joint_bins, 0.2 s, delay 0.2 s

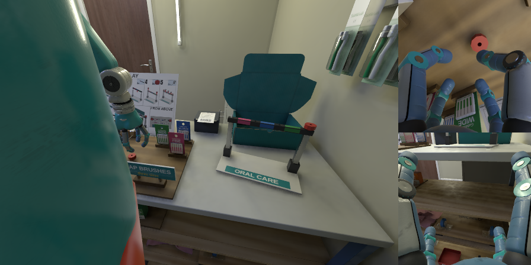R joints -9 -10 9 58 97 -75 2, 301 -62 815, 48 88 5, 62 -30 -73, 126, tips 0 -73 123, 72 0 123, 0 72 123, -72 0 123. L joints 14 109 -76 119 73 -27 -5, 166 558 930, 2 1 -100, -84 54 -1, 43, tips 0 28 123, 29 0 123, 0 -28 123, -29 0 123. Torso joints 607. Base. Head 57 30. Camera 124 76 1226, 47 73 -50, 84 -54 0

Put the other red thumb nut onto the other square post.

128 128 128 128 128 128 128 255 128 128 128 128 128 128 128 128 128 128 128 128 127 126 127 125 129 129 134 88 128 128 128 128 128 128 128 128 128 128 128 128 128 128 128 128 128 128
